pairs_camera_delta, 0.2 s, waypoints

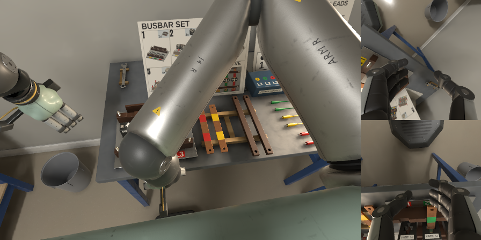R -48 170 539, -3 38 92, -99 13 -9, 34, tips 0 -27 145, 23 25 147, 0 25 147, -23 25 146. L -340 -19 516, -9 26 96, -74 -67 11, 54, tips 0 37 145, 23 -35 147, 0 -35 147, -23 -35 147. Base. Head -9 56. Camera 592, 0 -56 -83

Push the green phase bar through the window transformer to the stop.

R: position x=+1 y=-11 z=+7 rotation rx=-0.1 ry=+0.1 rz=-0.1 grip=-1 thumb thumb_x=+0 thumb_y=+0 thumb_z=+0 index index_x=+0 index_y=+0 index_z=+0 middle middle_x=+0 middle_y=+0 middle_z=+0 ring ring_x=+0 ring_y=+0 ring_z=+0 | L: position x=+0 y=+0 z=+0 grip=+1 thumb thumb_x=+0 thumb_y=+0 thumb_z=+0 index index_x=+0 index_y=+0 index_z=+0 middle middle_x=+0 middle_y=+0 middle_z=+0 ring ring_x=+0 ring_y=+0 ring_z=+0 | head pan=+0.1 tilt=+0.0
